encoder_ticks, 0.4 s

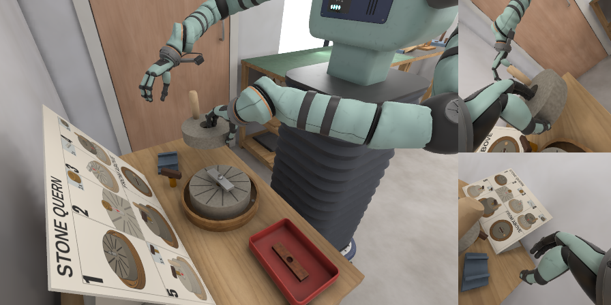R joints 38 65 -54 103 47 -32 46, 529 -247 991, 28 13 -95, 86 41 31, 35, tips 13 16 104, 18 64 105, 4 64 105. L joints 42 27 -57 91 81 -47 -14, 420 -56 934, 6 -27 -96, -21 94 -28, 48, tips 13 -11 104, 17 -71 106, 5 -73 106. Torso joints 371. Base. Camera 681 425 1262, -42 -70 -58, -86 51 1
2482,2791,1439,3216,2577,1678,2576,35,13,16,104,18,64,105,4,64,105,2527,2352,1400,3082,2966,1518,1890,48,13,-11,104,17,-71,106,5,-73,106,371,0,0,2048

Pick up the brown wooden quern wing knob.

2525,2768,1400,3196,2620,1666,2546,35,13,15,105,17,64,105,4,64,105,2509,2455,1451,3059,3200,1486,1661,33,16,-46,94,18,-50,103,3,-63,104,372,0,0,2048
